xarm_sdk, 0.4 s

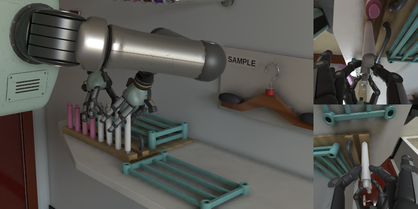R 493 51 141, 0 46 -89, -100 0 0, 13, tips 0 -17 144, 23 89 140, 0 14 145, -23 89 140. L 490 157 142, 1 -45 -89, 100 0 0, 14, tips 0 16 144, 23 -84 142, 0 -15 146, -23 -84 142. Base. Camera -411 -1058 593, 66 71 -27, 74 -68 2
right.set_servo_cartesian([492.9, 51.1, 141.4, 179.9, 27.4, -90.3])
right.set_gripper_position(90)
right.move_thumb(0.0, -17.3, 143.6)
right.move_index(23.0, 88.9, 140.1)
right.move_middle(0.0, 13.8, 145.2)
right.move_ring(-23.0, 88.8, 140.1)
left.set_servo_cartesian([489.8, 157.1, 142.0, 179.7, 27.0, 90.0])
left.set_gripper_position(92)
left.move_thumb(0.0, 16.5, 143.9)
left.move_index(23.0, -84.4, 142.1)
left.move_middle(0.0, -14.9, 145.8)
left.move_ring(-23.0, -84.4, 142.1)
base.move(0.0, 0.0, 0.0)

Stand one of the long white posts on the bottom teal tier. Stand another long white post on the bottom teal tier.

right.set_servo_cartesian([505.1, -9.0, 168.1, 179.9, 27.3, -99.3])
right.set_gripper_position(0)
right.move_thumb(0.0, 10.3, 129.1)
right.move_index(23.0, 89.2, 140.2)
right.move_middle(0.0, -26.3, 119.1)
right.move_ring(-23.0, 89.2, 140.2)
left.set_servo_cartesian([492.6, 149.6, 209.7, 179.7, 27.2, 96.6])
left.set_gripper_position(1)
left.move_thumb(0.0, -11.3, 128.8)
left.move_index(23.0, -78.2, 144.8)
left.move_middle(0.0, 27.1, 118.5)
left.move_ring(-23.0, -78.2, 144.8)
